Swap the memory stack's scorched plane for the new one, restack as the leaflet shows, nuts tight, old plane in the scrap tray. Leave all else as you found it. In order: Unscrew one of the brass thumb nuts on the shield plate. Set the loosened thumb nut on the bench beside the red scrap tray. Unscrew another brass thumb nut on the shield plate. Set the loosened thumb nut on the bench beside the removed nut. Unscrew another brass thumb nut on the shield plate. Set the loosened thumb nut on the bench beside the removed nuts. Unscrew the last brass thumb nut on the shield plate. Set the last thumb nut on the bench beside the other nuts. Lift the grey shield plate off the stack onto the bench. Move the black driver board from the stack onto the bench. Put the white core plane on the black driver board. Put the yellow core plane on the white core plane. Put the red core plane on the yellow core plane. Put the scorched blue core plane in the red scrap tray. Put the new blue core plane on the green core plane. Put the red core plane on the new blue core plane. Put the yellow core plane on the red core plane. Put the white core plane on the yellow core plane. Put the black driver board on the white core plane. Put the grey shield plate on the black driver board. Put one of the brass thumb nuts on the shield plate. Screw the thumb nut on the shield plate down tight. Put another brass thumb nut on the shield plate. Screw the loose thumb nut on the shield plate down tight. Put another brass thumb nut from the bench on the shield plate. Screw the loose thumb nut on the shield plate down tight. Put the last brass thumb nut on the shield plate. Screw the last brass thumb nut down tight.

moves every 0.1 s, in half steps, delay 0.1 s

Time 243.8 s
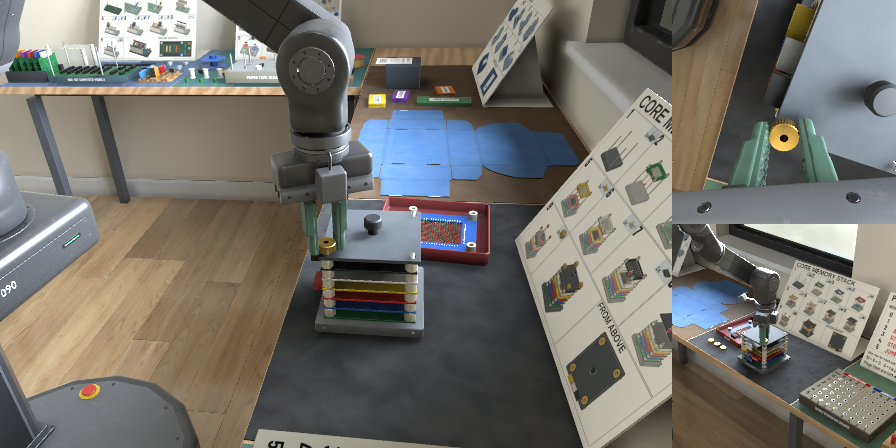C530 R490592398500600500600500509023e428469421

R500500498498618500500
R500500498500618500500
R500500498500618498500
R500500498498620500500
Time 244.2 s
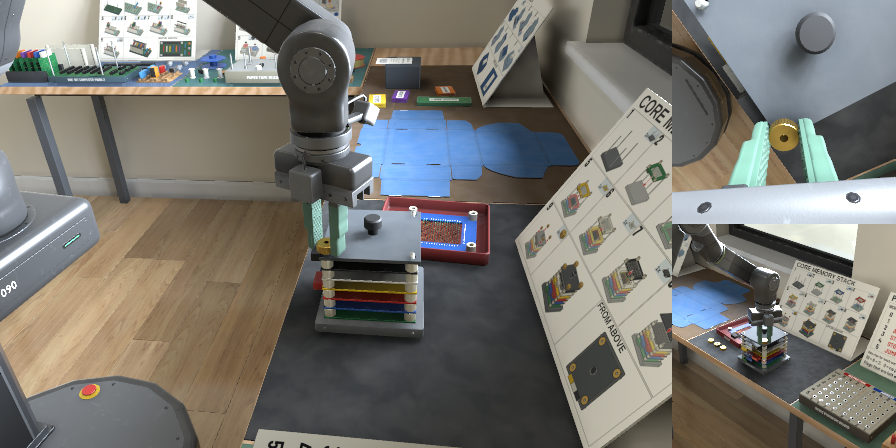C530 R490592398500600500569500428023e428469421

R500500498498612500500
R498500498500568498500
R498500498500524498500
hold
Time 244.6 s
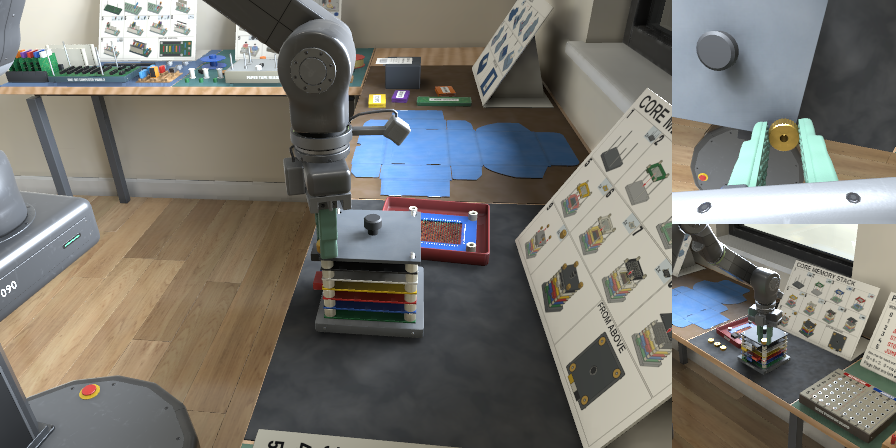C530 R490592398500600500512500401023e428469421

hold
R498500498500496500510
R498500498500486500508
R498500498500448500500
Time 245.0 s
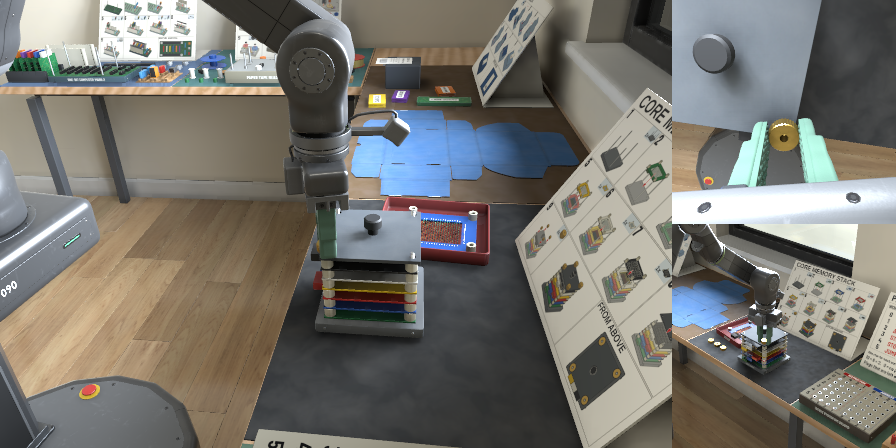C530 R490592398500600500512500401023e428469421

R498500498500406500500
R498498500500386500500
R498498500500382500500
R498498500500382500500
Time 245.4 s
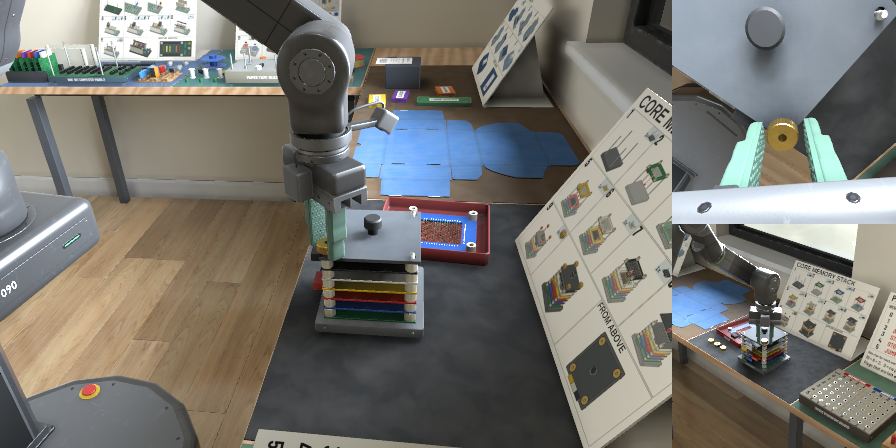C530 R490592398500600500574500433031e428469421

R500498500500382500500
R500498500500382500500
R498500500500382500500
R498500500502382500500
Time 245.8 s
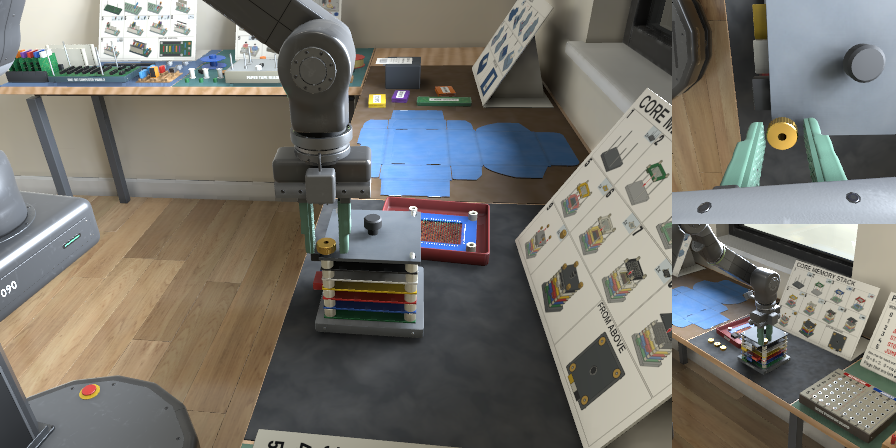C530 R491592398500600500599500515031e428469421

R498498500502382500500
R498498500500382500500
R498498500500382500500
R498498500500384500500
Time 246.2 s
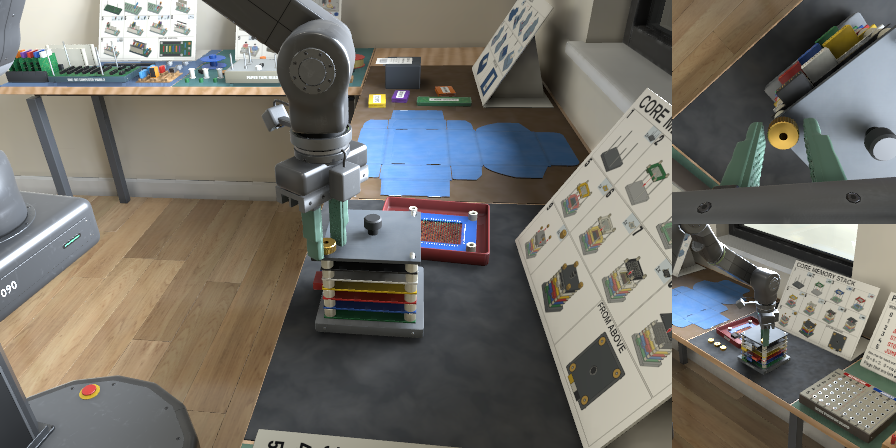C530 R490592398500600500550500587031e428469421

R498498498500384500500
R498498500500382500500
R498500500500382500500
R498500500500382500500
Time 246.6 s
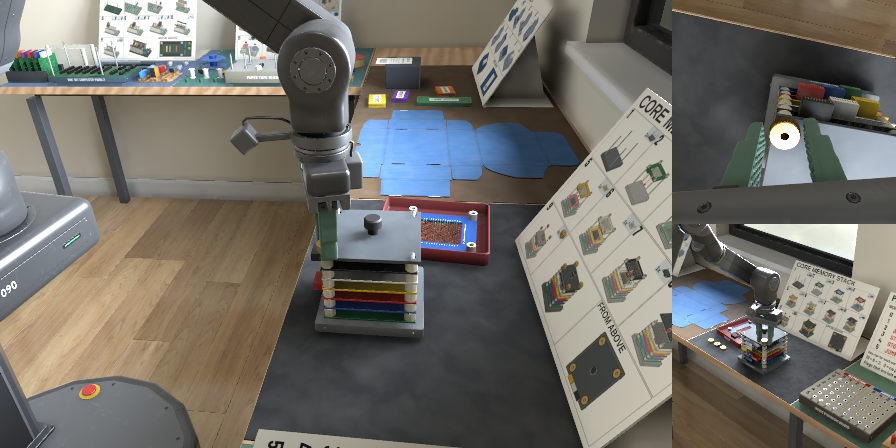C530 R490592398500600500475500597031e428469421

R498498500500382500500
R498498500502382500500
R498498500502382500500
R498498498500384498500
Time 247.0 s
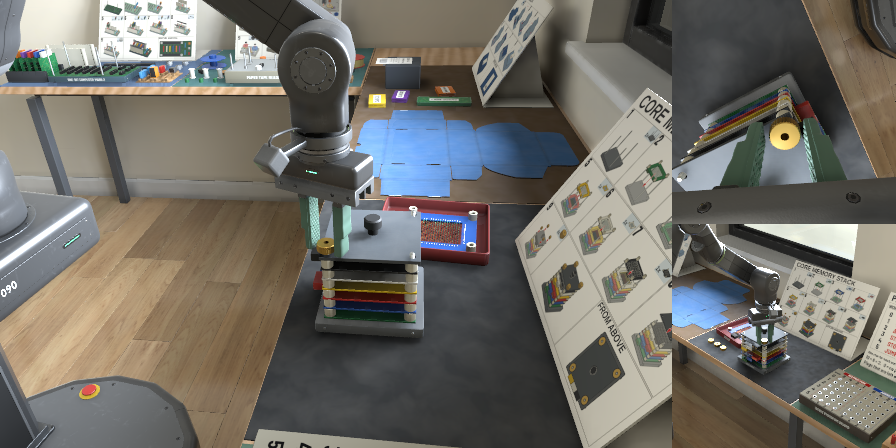C530 R490592398500600500409499541031e428469421

R498498498500384498500
R498498500500382500500
R500500500500382500500
R498500500500382500500
